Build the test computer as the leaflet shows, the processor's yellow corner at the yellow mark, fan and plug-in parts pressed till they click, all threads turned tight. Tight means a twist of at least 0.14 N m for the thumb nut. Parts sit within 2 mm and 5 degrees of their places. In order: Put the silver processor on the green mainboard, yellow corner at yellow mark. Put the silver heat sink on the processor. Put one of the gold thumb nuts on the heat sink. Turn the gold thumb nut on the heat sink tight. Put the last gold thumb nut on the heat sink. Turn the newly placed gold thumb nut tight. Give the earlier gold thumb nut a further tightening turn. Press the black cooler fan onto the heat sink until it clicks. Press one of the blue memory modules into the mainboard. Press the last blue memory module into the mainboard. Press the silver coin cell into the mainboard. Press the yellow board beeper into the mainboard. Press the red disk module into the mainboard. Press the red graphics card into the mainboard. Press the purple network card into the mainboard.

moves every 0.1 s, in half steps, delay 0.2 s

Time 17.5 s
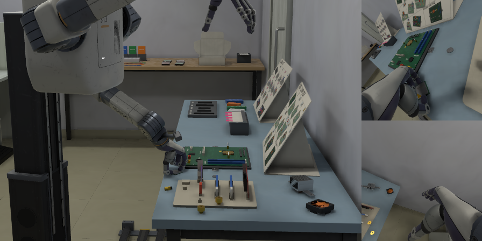C513 R531522614500600500596500472096t515488623i521606624m504606625r487607622l472604602e490488540 L495657724500600500435500424019t516478607i517432607m506455563r490457556l478458551e415572744

L500504502e453528403
L501496504e466520426
L507476509500504500500e483500478
L521458521500510500500e501488522
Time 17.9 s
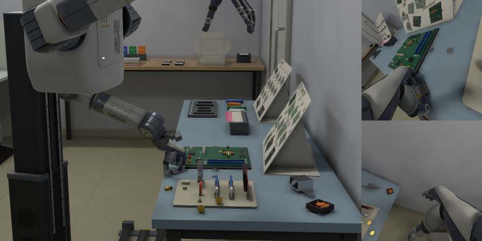C513 R531522614500600500596500472096t515488623i521606624m504606625r487607622l472604602e490487540 L495657724500600500435500424019t516478607i517432607m506455563r490457556l478458551e404578728

L542456543500522500500e520478562
L561466560500530498500e542472589
L572476571500536498500
L577484574500538500500
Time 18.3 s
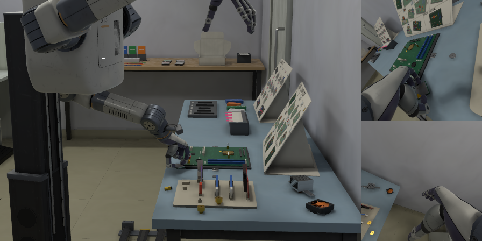C513 R531522614500600500596500472096t515488623i521606624m504606625r487607622l472604602e490488540 L498651727499600500430500428019t516477607i517431608m506455563r490457556l478458551e404577728

L577486574500540500500
L576486572500540500500
L574486573500540500500e589428593
L577486574500538500500e599418588
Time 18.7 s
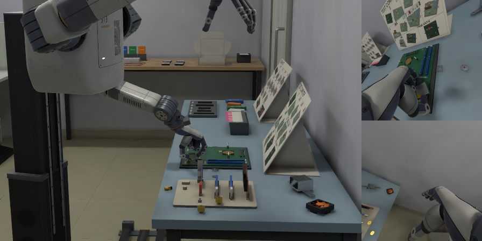C513 R532522614500600500596500472096t515488623i521606624m504606625r487607622l472604602e490488540 L513647741500600500415500448019t516477607i517431608m506455563r490457556l478458551e416568749

L574488573500538500500e605412577
L576488572500538500500e618404567
L576488572500540498500e630400553
L572490567500536498500t501494498i501508498e640402536
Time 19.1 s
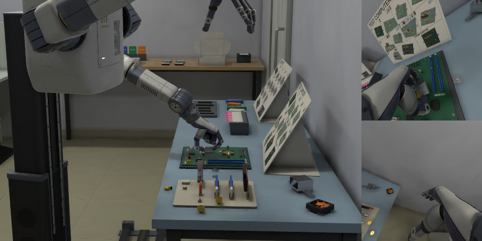C513 R531522614500600500596500472096t515488623i521606624m504606625r487607622l472604602e490487540 L527645755499600500404499472019t516477607i517431608m506455563r490457556l478458551e435553766

L560498558502532498500
L550508544500526500500
L537516535500518500500
L524522527502510500500
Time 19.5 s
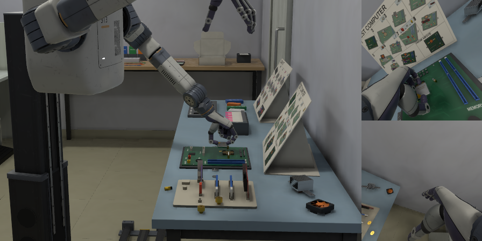C513 R531522614500600500596500472096t515488623i521606624m504606625r487607622l472604602e490488540 L541643768500600500400500496018t517477607i517433608m506455563r490457556l478458551e460535774

L510528515502506500500
hold
L500510500
hold
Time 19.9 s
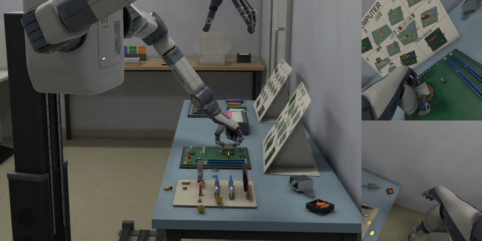C513 R532522614500600500596500472096t515488623i521606624m504606625r487607622l472604602e490488540 L546647774500600501400500505018t517477607i517433609m506455563r490457556l478458551e473534772

hold
hold
hold
hold
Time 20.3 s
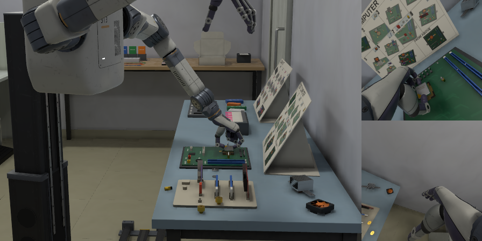C513 R531522614500600500596500472096t515488623i521606624m504606625r487607622l472604602e490488540 L546649774500600501400500506018t518477607i517433609m506455563r490457556l478458551e474535772

L500504500492500499500
L500506502484500498500
L501506506475502497500
L499508506471502498500
L499512504473502498500
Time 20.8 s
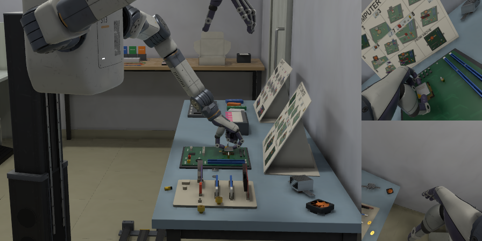C513 R531522614500600500596500472096t515488623i521606624m504606625r487607622l472604602e490488540 L546649774501600494400501506018t518477607i517433609m506455563r490457556l478458551e475535771

L496514503480502499500t499494498i502508496
L498512500488500500500
L498510500
L502506498
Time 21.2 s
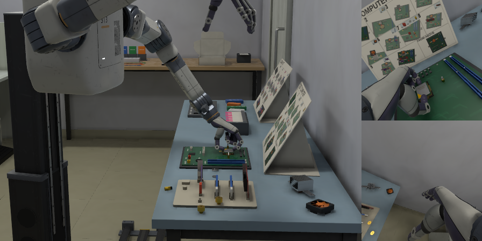C513 R531522614500600500596500472096t515488623i521606624m504606625r487607622l472604602e490488540 L546651774502598478400504507018t517477607i517433609m506455563r490457556l478458551e477540770

L500504500
hold
hold
hold
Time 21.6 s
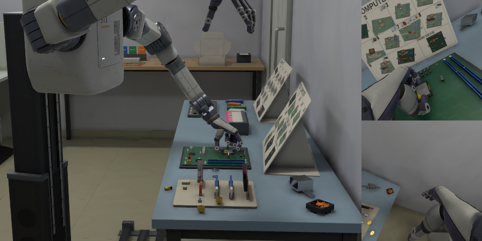C513 R531522614500600500596500472096t515488623i521606624m504606625r487607622l472604602e490488540 L546652774502597477400504506018t517477608i518433608m506455563r490457556l478458551e477542769

Lt499497498i500504498
Lt499500500i500501500
Lt500502500i500498500
Lt500505501i500496500
Lt499508500i499491500m500501503r500501502l500501501
Lm500500506r500503503l501503503
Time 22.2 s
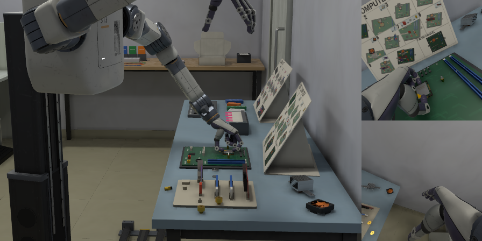C513 R531522614500600500596500472096t515488623i521606624m504606625r487607622l472604602e490488540 L546652774502597477400504506018t517477608i518432608m506455563r490457556l478458551e477542769

Lt499503499i499495499m500500506r500502506l501502505
Lt500499499i499499499m500500506r500501504
L500488500m500500505r500500503l500500502
L500470500m500501504r500500502l500500503
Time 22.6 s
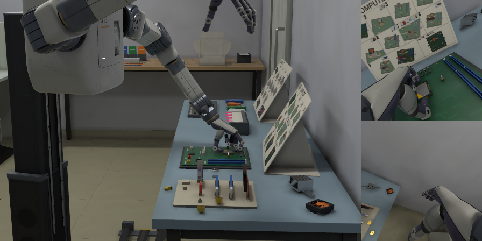C513 R531522614500600500596500472096t515488623i521606624m504606625r487607622l472604602e490488540 L546653774502597477400504506029t516484607i517424608m506456568r490460559l479461554e477542769

L500454500m500500503
L502454500r500500502l500500503
L500466500m500500501r500500502
hold
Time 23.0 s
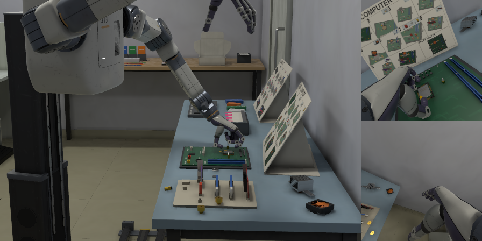C513 R532522614500600500596500472096t515488623i521606624m504606625r487607622l472604602e490488540 L546648774502597477400504506027t516482607i516424608m506457573r490460563l479461557e477537771

Lr500500502
hold
hold
hold
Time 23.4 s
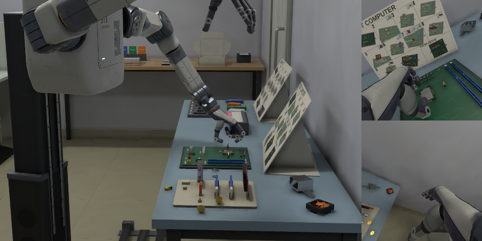C513 R531522614500600500596500472096t515488623i521606624m504606625r487607622l472604602e490488540 L546644774502597477400504506027t516482607i516424608m506456574r490460565l478461559e478532771

hold
Lt501501504i500497506m500500504
Lt502509512i501488514m499495522
Lt501519516i503477516m498471544
Lt497526512i505477510m500446545
Lt498521505i506484503m500448528
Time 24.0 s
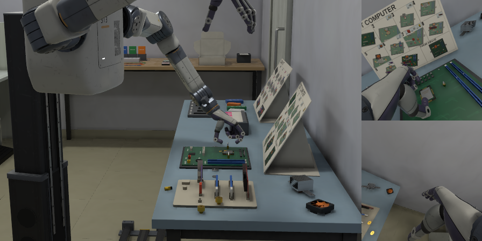C513 R531522614500600500596500472096t515488623i521606624m504606625r487607622l472604602e490488540 L546644774502597477400504506032t517485611i516419615m506457581r490460566l478461559e478532771

Lt499510500i505494500m502463507
Lt500504499i503498500m501483500
hold
hold
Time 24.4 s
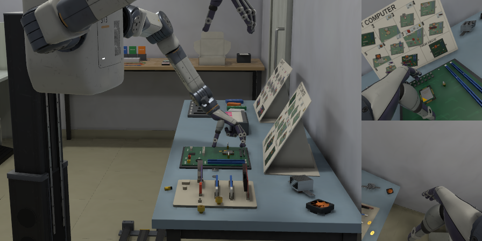C513 R531522614500600500596500472096t515488623i521606624m504606625r487607622l472604602e490488540 L546644774502597477400504506096t515511624i522395624m505401626r490460566l478461559e478532771

hold
hold
Le510498499
hold
hold
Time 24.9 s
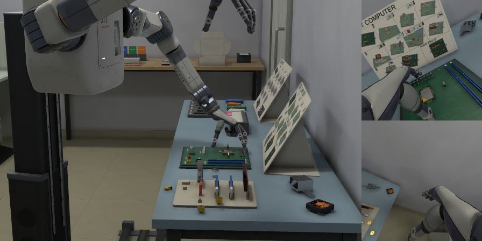C513 R531522614500600500596500472096t515488623i521606624m504606625r487607622l472604602e490488540 L546644774502597477400504506096t515512623i523395624m506394626r490460566l478461559e478532771

Le508492497
hold
hold
Le508498499
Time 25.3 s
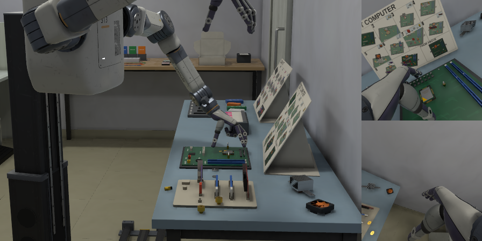C513 R532522614500600500596500472096t515488623i521606624m504606625r487607622l472604602e490488540 L545644774502597477400503506096t515512623i523395624m506394626r490460566l478461559e479531771

hold
L502498500
Le508498499
hold
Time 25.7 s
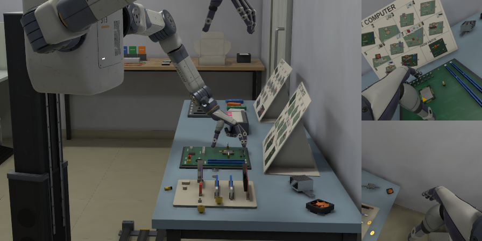C513 R531522614500600500596500472096t515488623i521606624m504606625r487607622l472604602e490488540 L546644774502597477400504506096t515512623i523395624m506394626r490460566l478461559e481530770

hold
Le510498499
hold
hold
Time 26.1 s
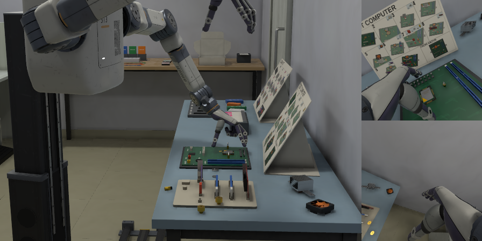C513 R531522614500600500596500472096t515488623i521606624m504606625r487607622l472604602e490488540 L546644774502597477400504506096t515512623i523395624m506394626r490460566l478461559e482530770

Le510496499
hold
Le514498498
hold
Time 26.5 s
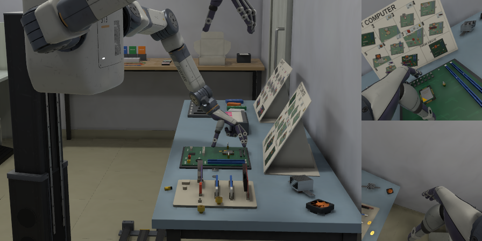C513 R531522614500600500596500472096t515488623i521606624m504606625r487607622l472604602e490488540 L546644774502597477400503506096t515512623i523395625m506394626r490460566l478461559e483529770

Lt500499501i500502501m500501500e512498498
L498484498t500488502i500512501m500512500
L501460496
L501442480502498500500t500493501i500506500m500511500
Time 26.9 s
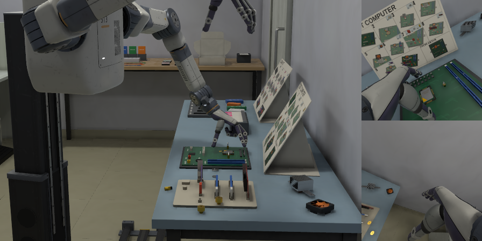C513 R531522614500600500596500472096t515488623i521606624m504606625r487607622l472604602e490488540 L546644774502597477400504506096t515512623i523395625m506394626r490460566l478461559e485529769

L505434449502494500500i500502499
L507446430504492501500
L509466430504492501500
L510488436504494501500t500500498
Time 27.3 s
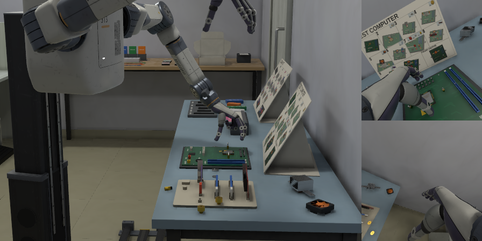C513 R531522614500600500596500472096t515488623i521606624m504606625r487607622l472604602e490488540 L546635770502598478400504505081t515502625i523406626m506407626r490460566l478461559e476522772

L510496436504492499500t500497499
L509496430504492501500t500498500i500502500m500501499e474528503
L510494422504492501500t500497500i500500501e482530500
L515492413504490501500e506522497
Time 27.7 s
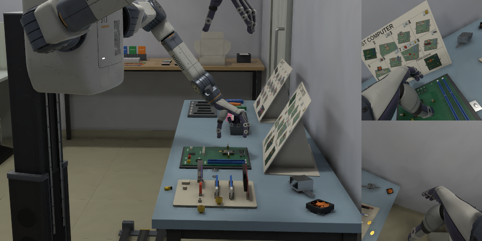C513 R532522614500600500596500472096t515488623i521606624m504606625r487607622l472604602e490488540 L548630757503598481400503500079t515502624i523407625m506407626r490460566l478461559e471521774

L524490410506488501500i500499500m500499500e539508491
L535488398508488501500e575492484
L544488395508488501500e601484472
Re500500500 L551492396506488501500e608490463
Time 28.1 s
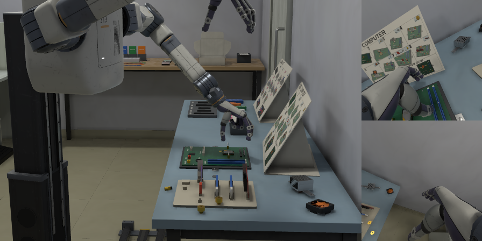C513 R531522614500600500596500472096t515488623i521606624m504606625r487607622l472604602e490488540 L550629742503599485400502493076t515499624i523407626m506408625r490460566l478461559e471525774

L557492400506488501500e603504456
L559494399504490503500e596518451
L568490402504490503500e594520445
L570492408506490503500
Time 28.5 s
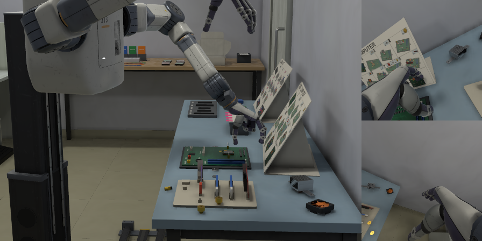C513 R532522614500600500596500472096t515488623i521606624m504606625r487607622l472604602e490487540 L560627722503599490401502485076t515499624i523407625m506407625r490460566l478461559e490524767

L575492411506490501500
L577492413506490501500
L579490415504490501500
L579492415506490501500e581504408
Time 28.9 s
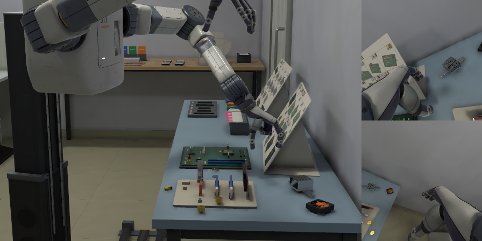C513 R531522614500600500596500472096t515488623i521606624m504606625r487607622l472604602e490488540 L573625705502600494402501478076t515499624i523407625m506407625r490460566l478461559e508527756

L579496415506490501500
L576504419506490501500
L558534438
L537560459502496500500
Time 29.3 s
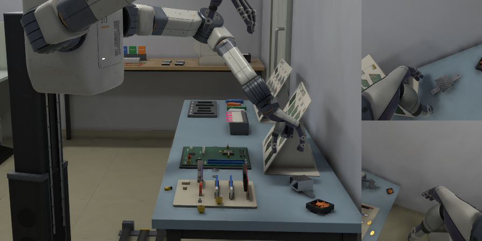C513 R531522614500600500596500472096t515488623i521606624m504606625r487607622l472604602e490488540 L589624688501600498404500472076t515499624i523407625m506407625r490460566l478461559e524529738

L516566482
L505552495e508528469
L500530502e504514483
L500512500500500500500
